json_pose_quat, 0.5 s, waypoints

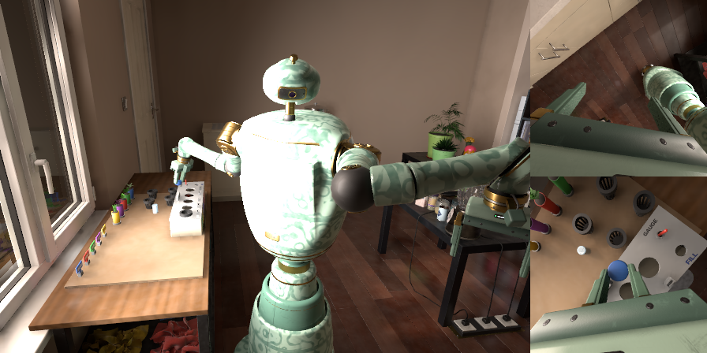R -75 -758 175, 3 -34 -94, -100 -7 -1, 33. L 212 580 392, 0 0 -100, 0 -100 0, 110. Base. Camera 951 556 772, -76 -56 -33, -60 80 1
{"right": {"position": [-0.075, -0.758, 0.175], "rotation": [0.116, 0.720, -0.672, 0.130], "gripper": 0.033}, "left": {"position": [0.212, 0.580, 0.392], "rotation": [0.001, -1.000, 0.000, 0.001], "gripper": 0.110}, "base": [0.000, 0.000, 0.000]}

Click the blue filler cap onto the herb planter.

{"right": {"position": [-0.193, -0.776, 0.166], "rotation": [0.122, 0.701, -0.691, 0.126], "gripper": 0.025}}
